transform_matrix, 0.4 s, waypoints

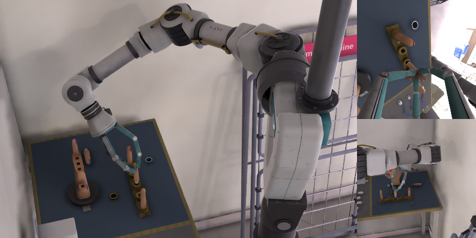R 418 -239 89, -57 30 -77, -67 36 64, 8, tips 0 -8 198, 11 5 199, -11 5 199. Base. Camera 202 904 1357, 5 -73 -68, -100 -7 0
matrix: -0.472 -0.674 -0.568 0.418 -0.881 0.363 0.302 -0.239 0.002 0.643 -0.766 0.089; gripper: 0.008; thumb: 0.000 -0.008 0.198; index: 0.011 0.005 0.199; middle: -0.011 0.005 0.199
base: 0.000 0.000 0.000

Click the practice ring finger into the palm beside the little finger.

matrix: -0.472 -0.676 -0.566 0.418 -0.882 0.362 0.303 -0.238 0.000 0.642 -0.767 0.076; gripper: 0.000; thumb: 0.000 -0.006 0.198; index: -0.007 0.001 0.193; middle: 0.007 0.002 0.192
